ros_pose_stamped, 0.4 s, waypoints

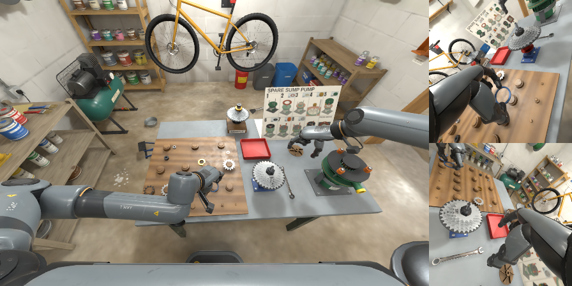R 504 -357 208, 0 -1 -100, 61 79 -1, 50, tips 16 1 124, 28 91 125, 6 44 75, -13 40 66. L 384 9 128, 4 -2 -100, -82 56 -5, 20, tips 17 -21 108, 26 -70 109, 6 -44 67, -13 -42 60. Base. Head 0 50. Camera 127 0 707, 64 0 -77, 0 -100 0
right_pose: {position: {x: 0.5037, y: -0.3572, z: 0.2078}, orientation: {x: 0.320, y: 0.947, z: -0.005, w: 0.000}}
right_gripper: {position: 0.0499}
right_thumb: {thumb_x: 0.0164, thumb_y: 0.0012, thumb_z: 0.1239}
right_index: {index_x: 0.0276, index_y: 0.0912, index_z: 0.1251}
right_middle: {middle_x: 0.0056, middle_y: 0.0440, middle_z: 0.0747}
right_ring: {ring_x: -0.0131, ring_y: 0.0403, ring_z: 0.0664}
left_pose: {position: {x: 0.3842, y: 0.0093, z: 0.1276}, orientation: {x: -0.466, y: 0.884, z: -0.020, w: 0.014}}
left_gripper: {position: 0.0197}
left_thumb: {thumb_x: 0.0172, thumb_y: -0.0209, thumb_z: 0.1080}
left_index: {index_x: 0.0261, index_y: -0.0700, index_z: 0.1092}
left_middle: {middle_x: 0.0056, middle_y: -0.0442, middle_z: 0.0670}
left_ring: {ring_x: -0.0134, ring_y: -0.0420, ring_z: 0.0598}
base: {forward: 0.0000, left: 0.0000, turn_left: 0.000}
head: {pan: -0.001, tilt: 0.880}

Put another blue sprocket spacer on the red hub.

right_pose: {position: {x: 0.5037, y: -0.3574, z: 0.2076}, orientation: {x: 0.320, y: 0.947, z: -0.004, w: 0.000}}
right_gripper: {position: 0.0497}
right_thumb: {thumb_x: 0.0166, thumb_y: 0.0019, thumb_z: 0.1239}
right_index: {index_x: 0.0275, index_y: 0.0914, index_z: 0.1251}
right_middle: {middle_x: 0.0056, middle_y: 0.0440, middle_z: 0.0748}
right_ring: {ring_x: -0.0132, ring_y: 0.0403, ring_z: 0.0665}
left_pose: {position: {x: 0.4246, y: -0.1363, z: 0.1886}, orientation: {x: -0.408, y: 0.911, z: -0.048, w: 0.024}}
left_gripper: {position: 0.0048}
left_thumb: {thumb_x: 0.0182, thumb_y: -0.0242, thumb_z: 0.1069}
left_index: {index_x: 0.0260, index_y: -0.0657, index_z: 0.1079}
left_middle: {middle_x: 0.0056, middle_y: -0.0442, middle_z: 0.0669}
left_ring: {ring_x: -0.0133, ring_y: -0.0421, ring_z: 0.0598}
head: {pan: -0.003, tilt: 0.880}
